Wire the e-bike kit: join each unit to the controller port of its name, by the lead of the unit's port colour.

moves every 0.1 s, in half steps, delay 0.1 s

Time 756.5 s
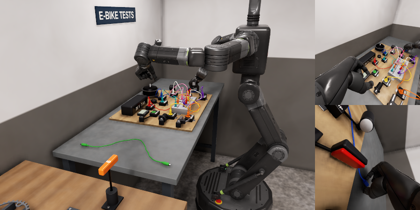C520 R574644721532587538426498568010t514529624i515564625m507544574r490540566l479539559e618554734 L493574553545582536562500422011t515471625i515434626m506457574r490460566l478461559e557538490

hold
Rt501504500i501495500
hold
Rt501505500i501495500
Rt501505500i501494500
Rt500505500i500494500
Rt500504500i500493500
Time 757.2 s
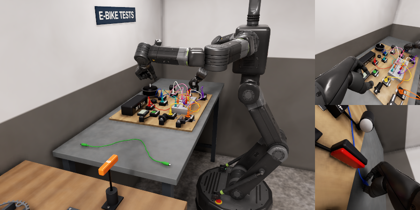C520 R574643721532587538426498568003t515534624i516560626m507544574r490540566l479539559e618554734 L493574553545582536562500422011t515471625i515434626m506457574r490460566l478461559e557538490

R503502502t501504499i501494498
Rt502510496i502488495m500500497r500500498l500500498
Rt502516494i503483492r500500497
Rt502518493i503482492m500500497r500500497l501500497
Ri503482493m500500497r500500497
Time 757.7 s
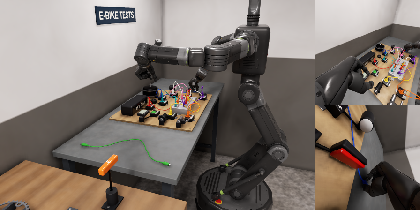C520 R574644722532587538426498568000t515535624i516557626m507544572r490540564l479539558e618554734 L493574553545582536562500422011t515471625i515434626m506457574r490460566l478461559e557538490

Rm500500497r500500497l501501497
Rt502517494m500500497r500500497
hold
Rm500500497r500501497l500500498
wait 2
Rm500500497r500501498l500501498
